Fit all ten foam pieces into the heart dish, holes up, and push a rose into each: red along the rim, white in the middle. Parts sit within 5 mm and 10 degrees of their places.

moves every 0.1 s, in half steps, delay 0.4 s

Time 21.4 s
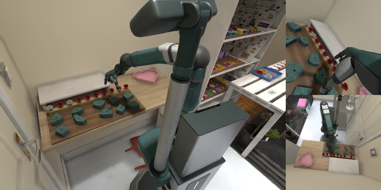C538 R460639449500600500420500561072t515488623i516605624m506544575e551558384

Re491470508
Re491470508
Re491470508
Re491470508
Re491470508
Re491470508
Re491470508
Re491470508
Re491470508
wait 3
R500498500
R500492500e500492500
R500482500e500482500
R500474500e500472500
R500468500e500466500
R500460500e500460500
R500452500e503456499
R500444500e503456497
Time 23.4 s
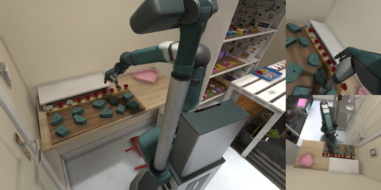C538 R460636449500600500420500561072t515488623i516605624m506544575e551555384

R500450500e503456499
R500454500e500456500
R500458500e500456500
R500456500e500456500
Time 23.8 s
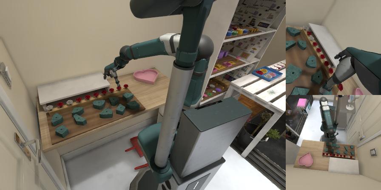C538 R459628449500600500420500561072t515488623i516605624m506544575e551548384

R502456501e500456500
R502454501e500456500
R500458500e500456500
R500460500e500456500
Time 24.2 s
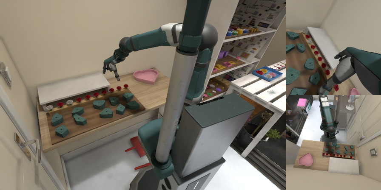C538 R459618449500600500420500561072t515488623i516605624m506544575e552539384

R500458500e500456500
R500456500e500456500
R500454500e500456500
R500456500e500456500
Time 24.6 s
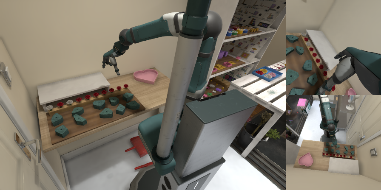C538 R460609449500600500420500561072t515488623i516605624m506544575e552530384

R500458500e500456500
R500456500e500456500
R501458498e500456500
R500456500e500456500
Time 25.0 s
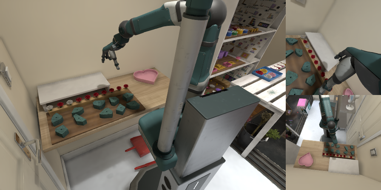C538 R460599449500600500420500561072t515488623i516605624m506544575e552519384

R500454500e500456500
R500454500e500456500
R500456500e500456500
R500458500e500456500
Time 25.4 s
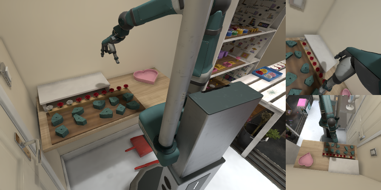C538 R460591449500600500420500560072t515488623i516605624m506544575e552512384

R500458500e500456500
R500458500e500456500
R500456500e500456500
R500454500e500456500
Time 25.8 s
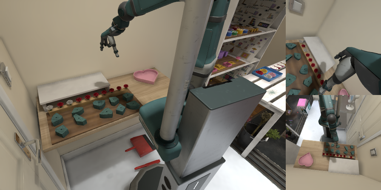C538 R459582449500600500420500561072t515488623i516605624m506544575e552503384

R502456501e500456500
R502458501e500456500
R500462500e497456501
R500470500e497458503
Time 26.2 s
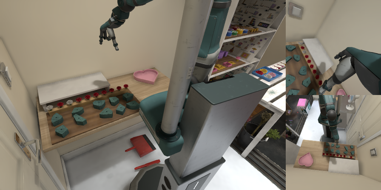C538 R459573449500600500420500561072t515488623i516605624m506544575e552494384

R500478500e497470501
R500488500e500484500
hold
hold
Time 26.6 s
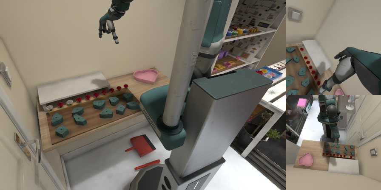C538 R460565449500600500420500561072t515488623i516605624m506544575e552485384

hold
R506516500t500509501i500491501
R515540500503500499500t500512501i500489501
R523572499503498497500t500508501
R532598500503498497500t500505500i500494500
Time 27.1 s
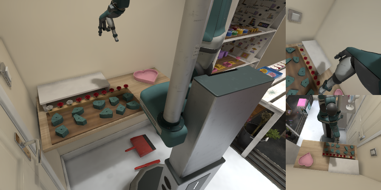C538 R460563449500600500420500561072t515488623i516605624m506544575e551481384

R538618500505498497500t500504501i500495501
R542628499505498497500t500512501i500488501m500500498
R545632498506496495500t500502500i499500500m500499500
R544632499506496495500
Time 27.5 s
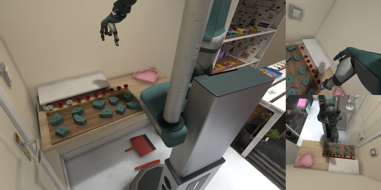C538 R462571449501600501420500560056t515498624i516595625m506544575e550481385

R544632499506498495500m500500501
R544632499505498497500i500502500
R544632499507498498500
R544630499507498498500
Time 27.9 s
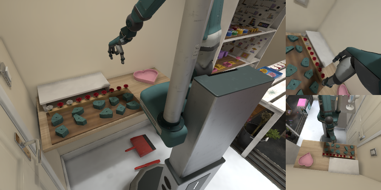C538 R470596448503600504419500559044t515506625i515586626m506544574e542482392

R544630499506500495500
R544626499506500495500
R549616499505504497500
R551598499504506499500
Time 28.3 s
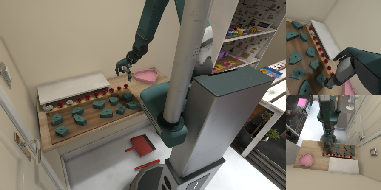C538 R479624448506599508418500557051t515502625i515592625m506544575e526489408

R546570500503506499500
R534542500503506499500
R519518500
R508506501500502500500
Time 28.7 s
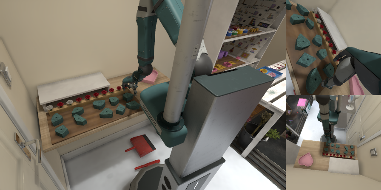C538 R488649448509599512418500558051t515502625i515592626m506544575e510508428

hold
hold
hold
R500514500503498499500
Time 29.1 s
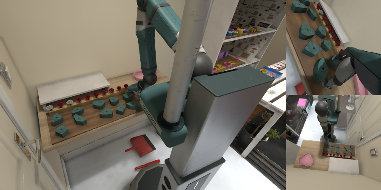C538 R495660447509599513421500561051t515502625i515592626m506544575e507520437

R500530500503494497500
R498540499503494497500
R499538497503496499500
R501534498
R501526498
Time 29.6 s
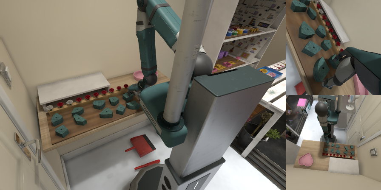C538 R496661448510599513420500560051t515502625i515592626m506544575e506521437

R500516500
hold
hold
hold
